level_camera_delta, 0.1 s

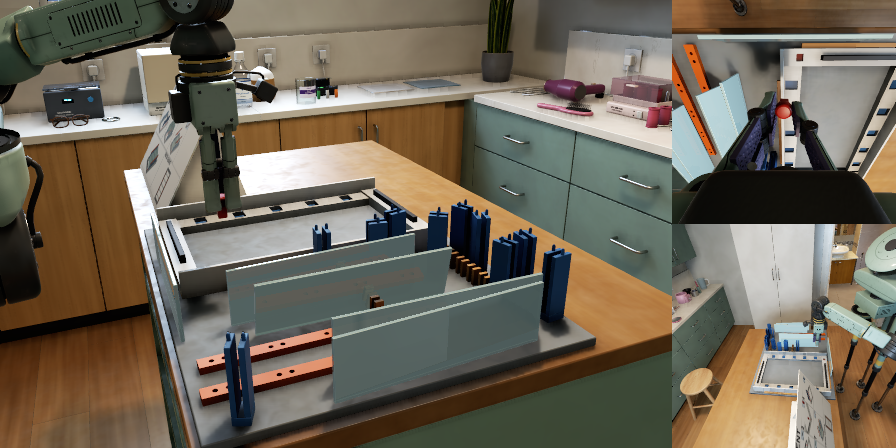R -158 254 755, 1 100 0, -36 0 93, 19. Base. Camera 405, -1 37 93, 100 3 0

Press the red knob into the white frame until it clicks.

R456521507499496501481 B500500500
